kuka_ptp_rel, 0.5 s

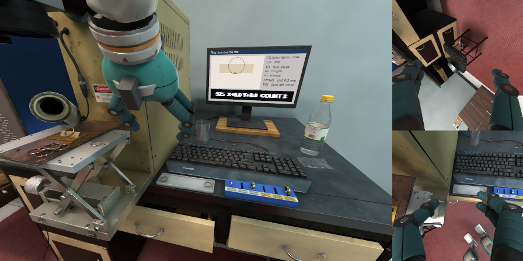R joints 118 48 -106 127 68 -83 -125, 440 -141 951, 48 -28 -83, -60 -80 -8, 71, tips 0 -44 145, 12 44 146, -12 44 146. L joints -48 18 -7 98 -14 19 -10, 94 322 613, 82 -8 -57, -41 61 -68, 126, tips 0 75 145, 12 -74 147, -12 -74 147. Torso joints 469. Base. Head -34 23. Camera 184 -52 1055, 76 -52 -39, -57 -82 0

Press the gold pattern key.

R: PTP_REL {A1 -8.00, A2 19.79, A3 -2.42, A4 -3.72, A5 -10.85, A6 14.14, A7 -2.27}
R: GRIP(71.0)
